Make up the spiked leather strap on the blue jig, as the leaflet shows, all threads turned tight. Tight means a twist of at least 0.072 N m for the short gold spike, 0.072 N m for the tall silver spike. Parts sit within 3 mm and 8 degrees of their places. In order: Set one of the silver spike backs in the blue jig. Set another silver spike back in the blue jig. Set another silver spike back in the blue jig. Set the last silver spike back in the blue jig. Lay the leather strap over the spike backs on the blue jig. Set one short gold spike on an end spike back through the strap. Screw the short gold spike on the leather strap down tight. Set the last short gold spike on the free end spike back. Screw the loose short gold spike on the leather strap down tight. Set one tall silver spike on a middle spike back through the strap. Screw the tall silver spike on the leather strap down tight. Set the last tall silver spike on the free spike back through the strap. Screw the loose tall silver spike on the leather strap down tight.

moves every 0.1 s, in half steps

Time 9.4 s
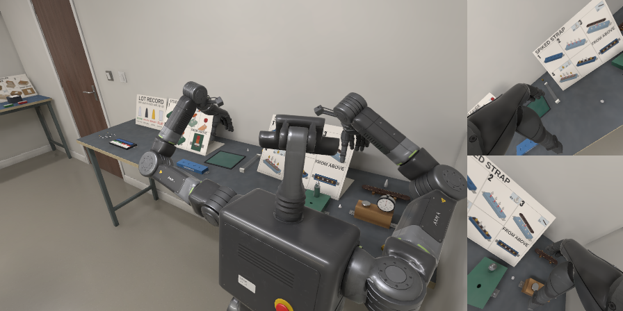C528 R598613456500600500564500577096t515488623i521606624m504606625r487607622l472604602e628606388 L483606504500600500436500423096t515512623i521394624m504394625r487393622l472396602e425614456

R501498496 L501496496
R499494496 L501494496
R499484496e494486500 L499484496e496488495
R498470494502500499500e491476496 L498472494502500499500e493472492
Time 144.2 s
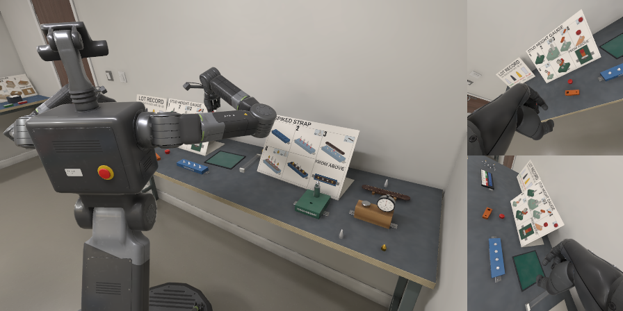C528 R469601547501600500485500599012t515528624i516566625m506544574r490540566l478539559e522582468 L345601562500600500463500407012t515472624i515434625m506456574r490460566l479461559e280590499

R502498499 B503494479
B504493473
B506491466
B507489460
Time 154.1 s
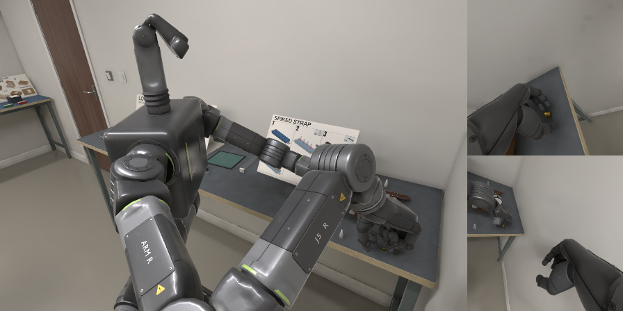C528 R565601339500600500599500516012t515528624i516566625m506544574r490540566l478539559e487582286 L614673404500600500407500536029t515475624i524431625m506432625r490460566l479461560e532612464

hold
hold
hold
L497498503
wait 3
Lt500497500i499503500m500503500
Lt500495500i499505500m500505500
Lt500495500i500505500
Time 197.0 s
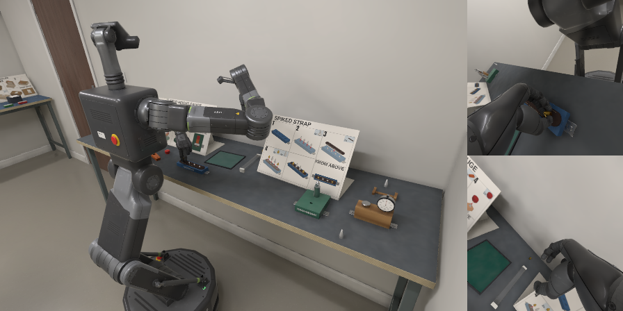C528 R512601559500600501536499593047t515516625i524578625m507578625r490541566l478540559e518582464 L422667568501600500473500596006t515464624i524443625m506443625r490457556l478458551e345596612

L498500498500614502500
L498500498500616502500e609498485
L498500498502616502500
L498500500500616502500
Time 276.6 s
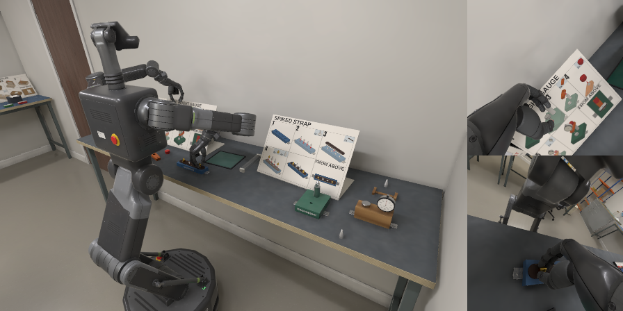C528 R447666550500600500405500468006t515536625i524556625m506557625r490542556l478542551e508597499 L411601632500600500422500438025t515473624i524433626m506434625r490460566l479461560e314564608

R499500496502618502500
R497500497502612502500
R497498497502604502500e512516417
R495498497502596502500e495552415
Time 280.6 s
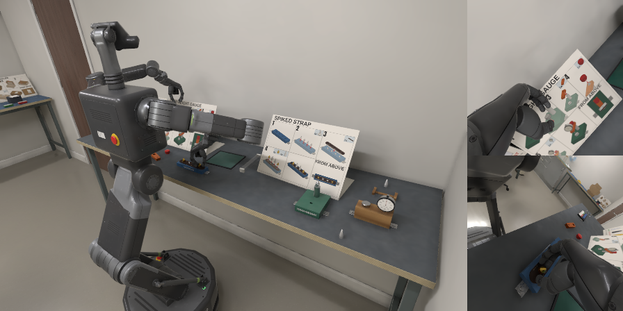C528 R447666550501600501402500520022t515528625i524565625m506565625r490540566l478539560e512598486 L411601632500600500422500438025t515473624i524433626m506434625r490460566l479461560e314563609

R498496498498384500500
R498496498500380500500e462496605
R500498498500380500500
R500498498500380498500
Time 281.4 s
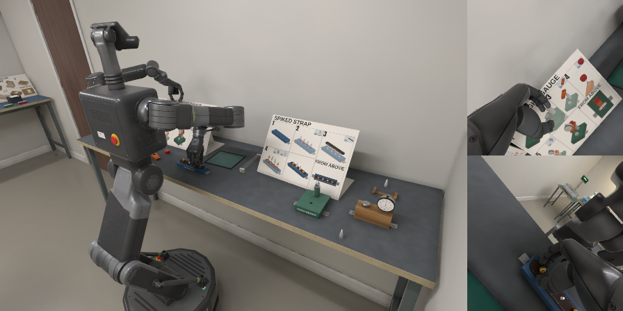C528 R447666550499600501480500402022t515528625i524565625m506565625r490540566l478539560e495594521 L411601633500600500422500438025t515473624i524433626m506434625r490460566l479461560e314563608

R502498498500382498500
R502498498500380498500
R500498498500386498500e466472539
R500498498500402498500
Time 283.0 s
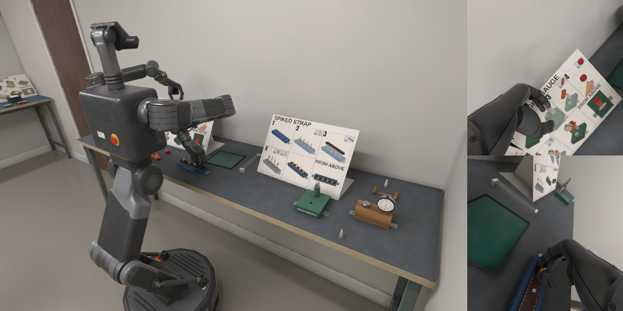C528 R447666550501600500580500440009t515534625i524557626m506558626r490540566l478539560e486586532 L411601632500600500422500438025t515473624i524433626m506434625r490460566l479461560e314564609

Rt500505499i499498500m500498499
Rt501511497i499498499m500497498r500500499l501500499
R500498498t501514496i499498498m500495498r500500497l501500497
Rt501511497
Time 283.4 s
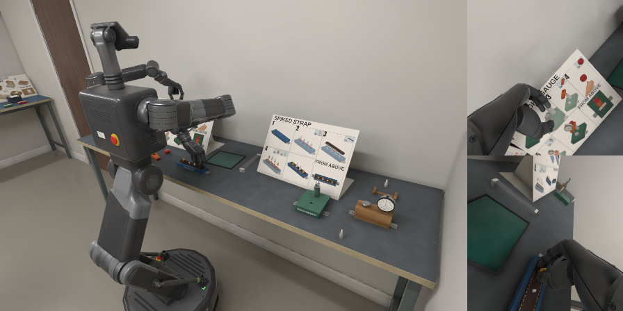C528 R447666550501600500580500440007t515536625i524557626m506558626r490540565l479539558e486586532 L411601632500600500422500438025t515473624i524433626m506434625r490460566l479461560e314564609

R500498498500508500500r500500497l501500497
R502500498500520500500t500509498i499496499r500500497l500500498
R502500498500542500500l500500498
R502500498500564500500r500500497l500500498
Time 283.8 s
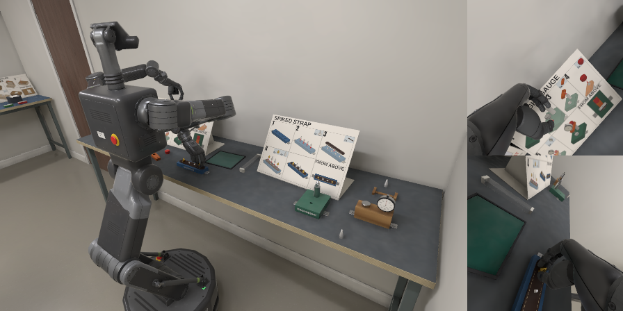C528 R447666550501600500571500430007t515536625i524557626m506558626r490540561l479539555e486588531 L411601632500600500422500438025t515473624i524433626m506434625r490460566l479461560e314564609

R501500496500586500500e519522477
R501500496500602502500t501509497r500501498l500501498
R501500496500612502500t501510497
R501500496500618502500t502511496m500494497r500501498e542522449
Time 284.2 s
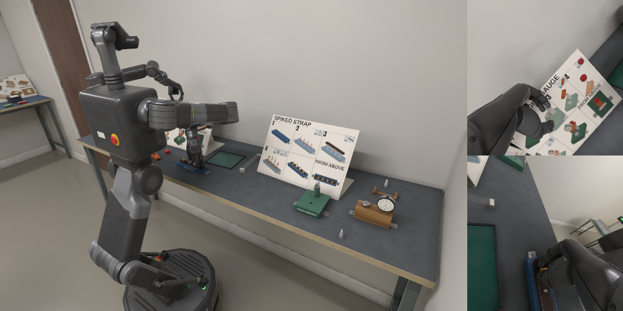C528 R447666550500600500514500401007t515536625i524556626m506558626r490541559l479540553e491593525 L411601633500600500422500438025t515473624i524433626m506434625r490460566l479461560e314564609

R501500496500618500500t502512496i499496498m499493497r500501498l500501499
R501500496500618500500
R499500496502618502500r499501499l500501499e554516420
R499500496502616502500m500494497r499501499l500501499
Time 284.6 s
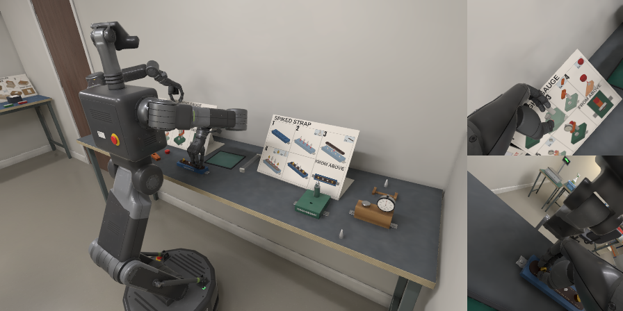C528 R447667550500600500439500421006t515536625i524556625m506558626r490542557l478541552e501596513 L411601632500600500422500438025t515473624i524433626m506434625r490460566l479461560e314564608

R499498496502616502500
R499498496500616502500e545504401
R499498496502618502500
R500500498502618502500
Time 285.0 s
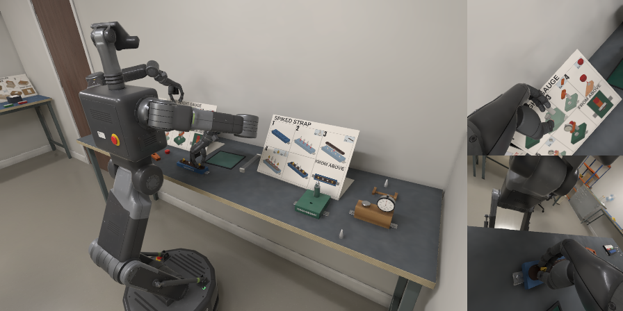C528 R447667550500600500401500487006t515537625i524557625m506558625r490542556l478542551e510597495 L411601632500600500422500438025t515473624i524433626m506434625r490460566l479461560e314564608

R497498497502614502500
R497498497502604502500e512512419
R495498497502596502500e496546419
R496498499500596502500e475584416
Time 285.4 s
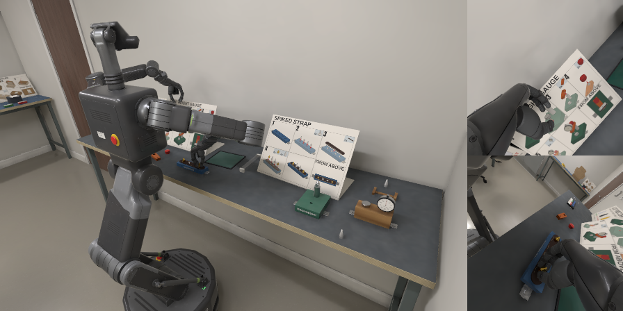C528 R447667550500600500417500555006t515537625i524557625m506558625r490542556l478542551e513600478 L411601632500600500422500438025t515473624i524433626m506434625r490460566l479461560e314564608

R498498498500600500500e457598421
R498498498502606500500
R498498500502610500500
R498498502502614500500
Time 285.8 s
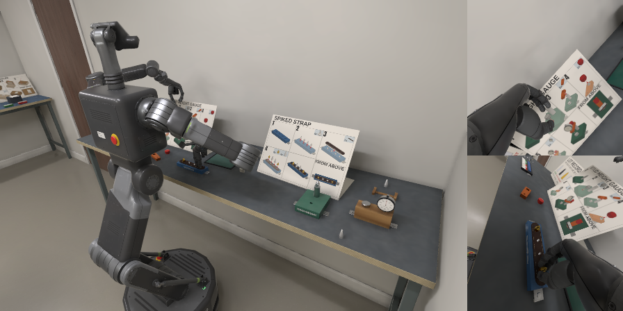C528 R446667550499600500471500596006t515537625i524557625m506558625r490542556l478542551e504618466 L411601632500600500422500438025t515473624i524433626m506434625r490460566l479461560e314563608

R498498502502618500500
R500498502502618498500e404600536
R500498502500620498500
R502498502500608498500
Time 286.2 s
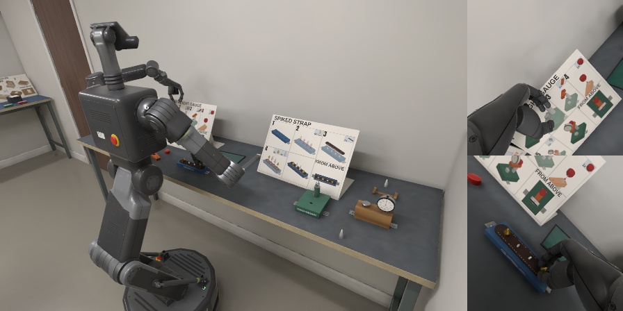C528 R446667550499600501546499589006t515536625i524557625m506558625r490542556l478542551e487636470 L411601632500600500422500438025t515473624i524433626m506434625r490460566l479461560e314564608

R502498500500588498500e413554551
R502498500500554498500t500511497m500494498r500501499
R502498500500524498500
Rt500510497i499496499
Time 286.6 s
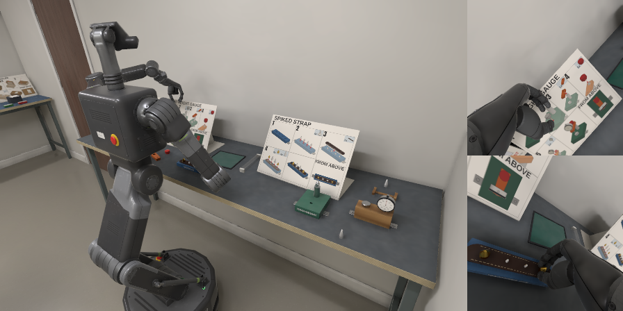C528 R446667550500600502578499562006t515536625i524556625m506558626r490543556l478542551e475643476 L411601632500600500422500438025t515473624i524433626m506434625r490460566l479461560e314564609

Rt500509497i499497499m500495498
Rt501510497r500500501
Rt501511496i499496499m500494497
Rt500507498i500497499m500496498r500501500
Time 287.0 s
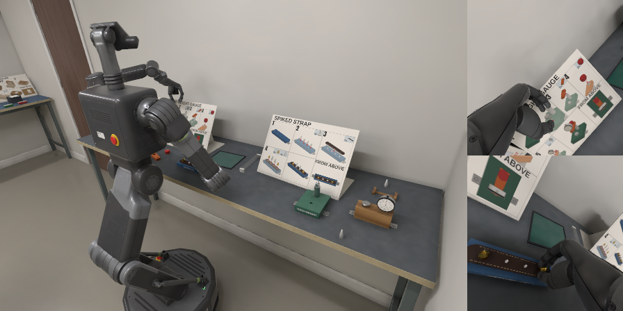C528 R446667550501600501579499562006t515536625i524556625m506558626r490543556l478542551e475643476 L411601632500600500422500438025t515473624i524433626m506434625r490460566l479461560e314564609

Rt500502500i500499500m500499500r500500499
Rt500499500i500501500m500501500
R502498500500498500500t500499500i500502500m500502500
R502498500500494500500t500498500i500503500m500502500
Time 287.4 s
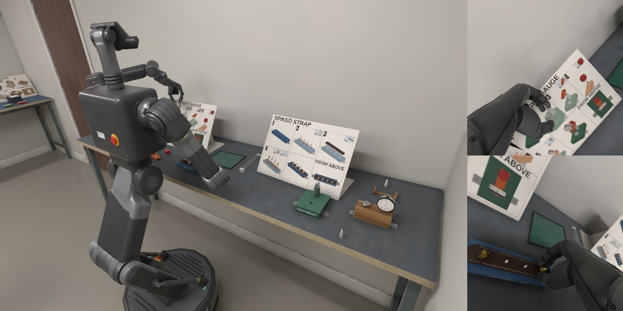C528 R446666550501600501578499562010t515534625i524558625m506560626r490543556l478542551e475643476 L411601632500600500422500438025t515473624i524433626m506434625r490460566l479461560e314564609

R500498498500484500500t500498500i500503500m500503500
R500498498500470500500t500493500i500507500m500506500r500499502l500499501
R502498498500448500500t500494499r500497503l501497503
R502498498500424500500t500496499m500503499r500498506l500499504
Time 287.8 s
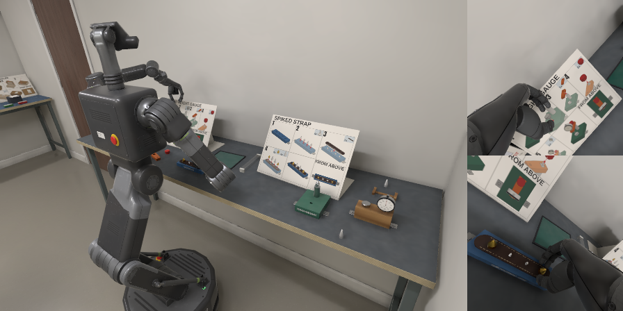C528 R446666550501600501560499580022t515528625i524564625m506565626r490541558l478540553e480641474 L411601632500600500422500438025t515473624i524433626m506434625r490460566l479461560e314564609

R501496496500402500500t500499499r500499504l501499503e597428455
R501496496500388500500
R501496496500382500500t500501500r500500502l500501503
R499498496500382502500r500500502l500500503
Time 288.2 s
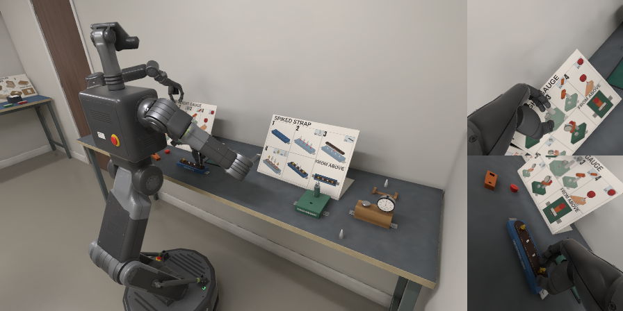C528 R446666550501600501491500600022t515528624i524565625m506565625r490540562l478540556e498626467 L411601632500600500422500438025t515473624i524433626m506434625r490460566l479461560e314564609

R502498498500388502500r500500502
R502498498500394502500r500500502
R502496500500398502500r500500502l500500501e548410550
R500496500500398502500r500500502e542400577
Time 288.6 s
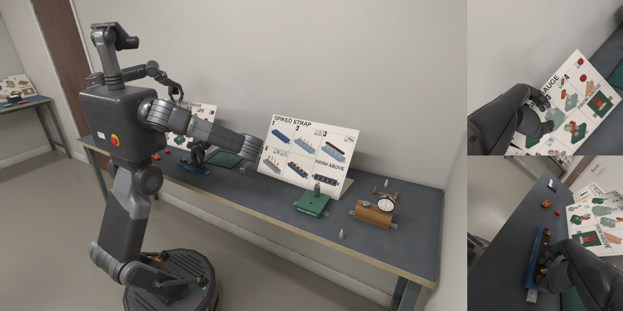C528 R446666550501600501428500569022t515528624i524565625m506565625r490540565l478540558e510609471 L411601632500600500422500438025t515473624i524433626m506434625r490460566l479461560e314564609

R504498501498400502500l501500501e528416586
R504498499498402500500
R500498498498398500500l501499501
R498496498500392502500
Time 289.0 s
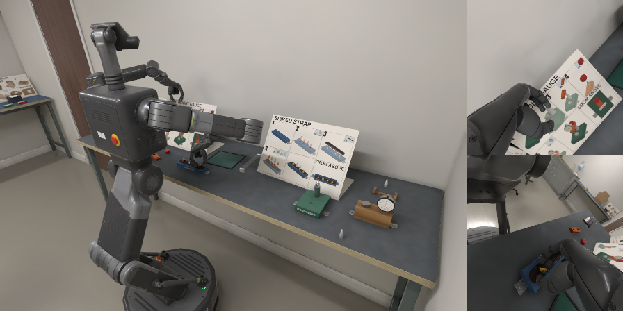C528 R447666550500600501400500509022t515528624i524565625m506565625r490540566l479539560e512598486 L411601633500600500422500438025t515473624i524433626m506434625r490460566l479461560e314564609

R500496498500386502500
R500498498498382500500e460496605
R500498498498382498500
R500498500500380498500
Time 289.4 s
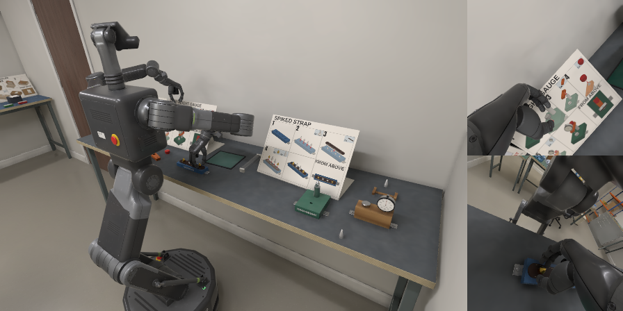C528 R447666550499600501423500436022t515528624i524565625m506565625r490540566l479539560e505598505 L411601633500600500422500438025t515473624i524433626m506434625r490460566l479461560e314564608

R500498498500382498500e447476598
R500498498500380498500
R502498498499382496500e446470580
R502500498499382496500
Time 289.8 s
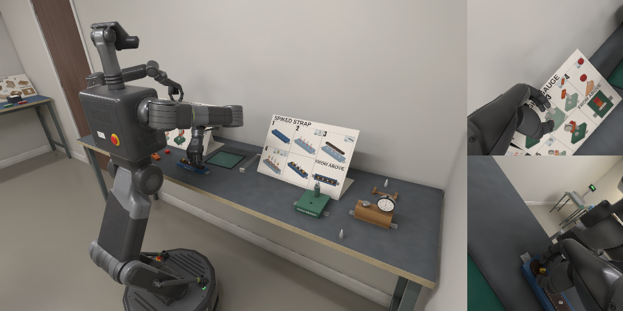C528 R447666550499600500492500400022t515528624i524565625m506565625r490540566l479539560e495594521 L411601633500600500422500438025t515473624i524433626m506434625r490460566l479461560e314564608

R502498498499380496500
R500498498500382498500e459476546
R500498498500388498500
R500498498500404498500
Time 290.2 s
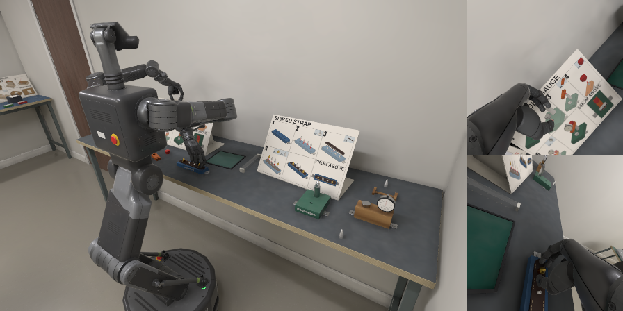C528 R447666550500600500563500423022t515528624i524565625m506565625r490540566l479539560e487589530 L411601632500600500422500438025t515473624i524433626m506434625r490460566l479461560e314563609

R500498498500430500500
R500498498500462500500
hold
hold
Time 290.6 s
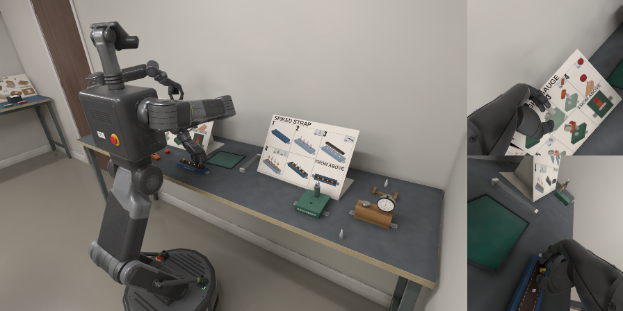C528 R447666550500600500580499440022t515528624i524565625m506565625r490540566l479539560e486587532 L411601632500600500422500438025t515473624i524433626m506434625r490460566l479461560e314564609

R502498498502500500500i499499500m500499500
Rt500504500i499495500m500496500
Ri500495500
Rt500504500i500495500m500495500
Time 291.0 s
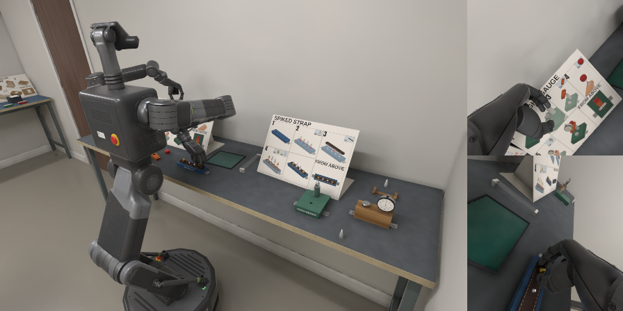C528 R447666550501600500580500440015t515532624i524561625m506562625r490540566l479539560e486587532 L411601632500600500422500438025t515473624i524433626m506434625r490460566l479461560e314564609

Rt500504500i500495500m500495500
Rt500504500i500495500m500495500
Rt500504500i500495500m500495500
Rt500499500i500495500m500501500
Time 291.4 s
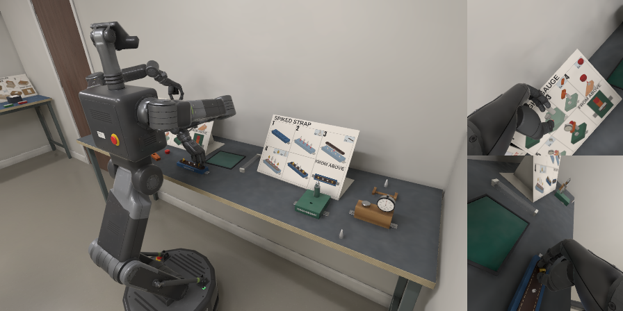C528 R447666550501600500580500440009t515533625i524556626m506558626r490540566l479539560e486587532 L411601632500600500422500438025t515473624i524433626m506434625r490460566l479461560e314564609

Rt500502499i500499499m500499499
R500500498t501507498i499498499m500497498r500500499l500500499
Rt501511497i499498498m500495498r500500497l500500497
R500500498500510500500t501508498i499498499m500497499
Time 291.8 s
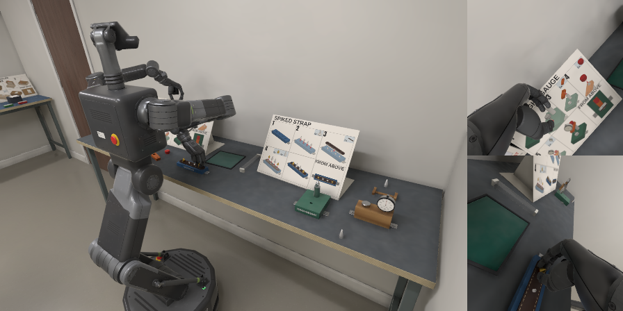C528 R447666551501600500580500440007t515535624i524556625m507558625r490540564l479539558e486587532 L411601632500600500422500438025t515473624i524433626m506434625r490460566l479461560e314564609

R499500496500524500500i499497499m499496499r500500497l501500497
R501500496500544500500r500500497l501501497e506510492
R502502498500564500500
R502502498500588502500i499496499r500500497l500500498
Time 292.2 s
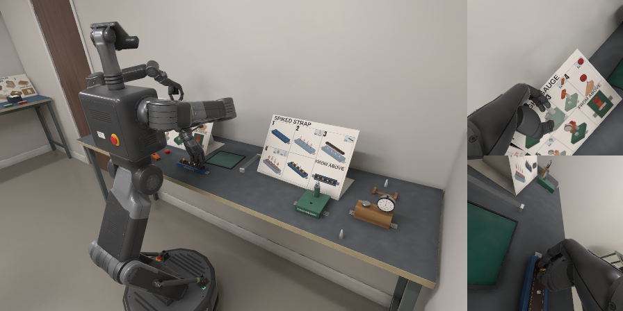C528 R447666550501600500556500417007t515535624i523556625m506558625r490540561l479540555e487589530 L411601632500600500422500438025t515473624i524433626m506434625r490460566l479461560e314564609

R501502496500604502500t501509498m500496498r500501497l500500498e527526467
R501502496500614502500t501510497i499495498m500495498
R501502496500618500500r500501498l500501498
R501502496500620502500e548520440
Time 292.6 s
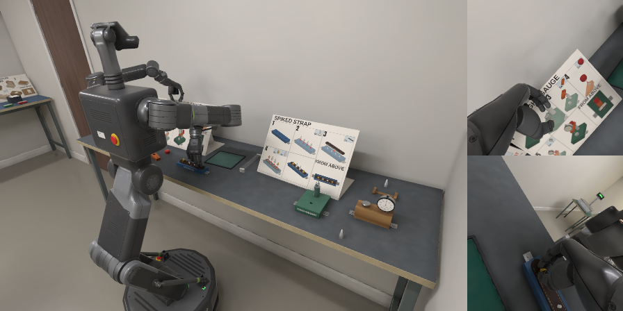C528 R447666550501600500483500401007t514535624i523555625m506557625r490541558l479540552e493594523 L411601633500600500422500438025t515473624i524433626m506434625r490460566l479461560e314563609

R499500496500620502500r499501498
R499500496500618502500l500501499
R499500496500618502500
R499502496502618502500r500502499e550508404
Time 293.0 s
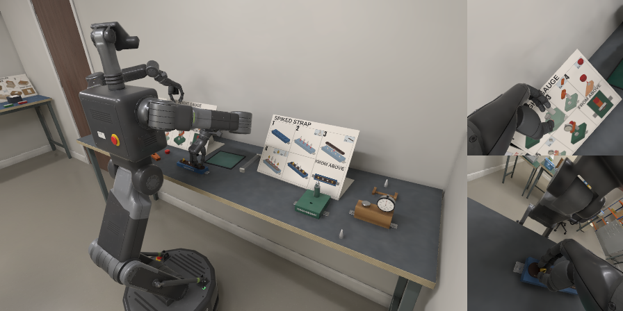C528 R447666550500600500418500443006t514535624i523555625m506558625r490542556l478541551e503597508 L411601632500600500422500438025t515473624i524433626m506434625r490460566l479461560e314564608

R499502496502618502500
R499500496502618502500
R500500498500618502500
R500500498500614502500
